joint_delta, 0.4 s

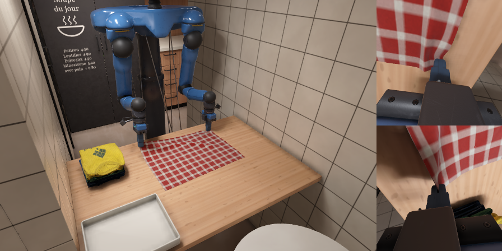R joints 0 -24 137 -7 -99 -92, 325 -244 61, 24 -12 -96, 97 1 24, 2. L joints 1 -22 129 0 -106 -87, 297 219 14, 2 0 -100, -100 -6 -2, 0. Torso joints 667. Base. Camera 1379 -525 829, -75 41 -52, 48 88 1

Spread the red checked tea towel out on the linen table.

R499501499500498500498 L501503494499503499503 B500500500
